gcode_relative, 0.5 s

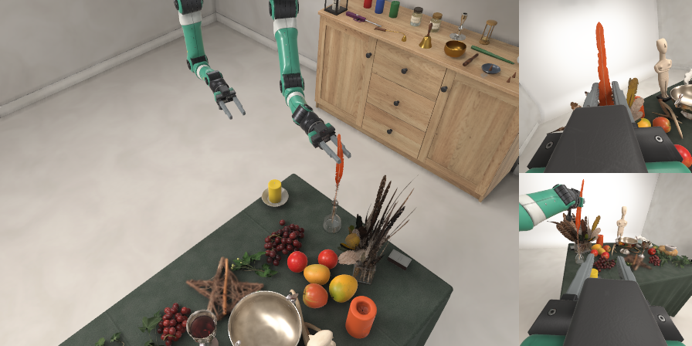R 343 89 304, 76 64 -7, 64 -77 0, 43. L 607 519 416, 76 65 4, 64 -74 -21, 24. Base. Camera 1529 546 1306, -65 -21 -73, -26 96 -4

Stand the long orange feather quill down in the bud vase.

T2 G91 G1 X0.4 Y-0.3 Z-6.3 A0.0 B0.0 C0.0 S19.9
